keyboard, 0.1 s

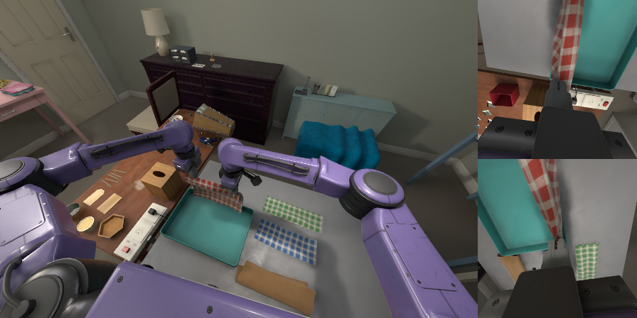R -20 541 317, 0 100 0, 35 0 94, 2. L -182 521 379, 0 100 0, -35 0 -94, 1. Base. Camera 730, 0 75 66, 100 0 0

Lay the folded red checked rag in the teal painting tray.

R> a1 f8 s2 x2 L> a1 f8 s2 x1
